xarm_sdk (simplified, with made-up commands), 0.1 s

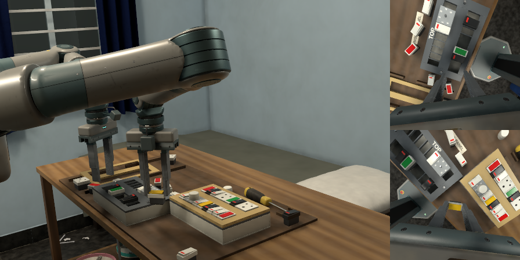R 465 -177 111, 0 0 -100, 66 -75 0, 44. L 427 99 96, 0 0 -100, -89 -46 0, 55. Base. Camera -81 -1215 544, 53 81 -23, 83 -56 -6
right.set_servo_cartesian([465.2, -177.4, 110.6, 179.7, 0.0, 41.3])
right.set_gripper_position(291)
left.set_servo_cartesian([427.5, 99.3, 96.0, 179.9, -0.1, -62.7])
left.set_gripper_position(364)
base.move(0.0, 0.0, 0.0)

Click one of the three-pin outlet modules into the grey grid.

right.set_servo_cartesian([483.6, -102.2, 122.6, 179.8, 0.0, 60.8])
right.set_gripper_position(231)
left.set_servo_cartesian([420.4, 168.8, 86.0, 179.8, 0.0, -36.7])
base.move(0.0, -0.1, 0.0)
